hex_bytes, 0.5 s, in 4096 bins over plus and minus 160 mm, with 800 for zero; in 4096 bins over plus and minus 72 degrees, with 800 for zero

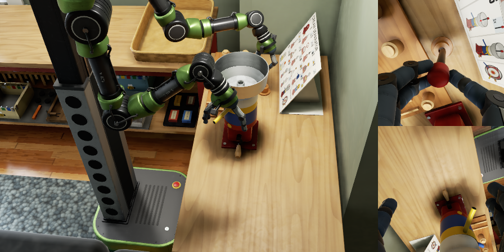R 30 1098 1072, 0 100 0, -91 0 41, 120, tips 0 -69 146, 12 68 146, -12 68 147. L 236 1295 1605, -1 100 1, 78 2 -63, 17, tips 0 16 144, 12 -18 146, -12 -17 146. Base. Camera 2190, -6 72 70, 100 9 0

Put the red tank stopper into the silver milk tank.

8008008008008008000D48008008008008008008008008007228162637FB806835FBC800800800800800800800800800800800800
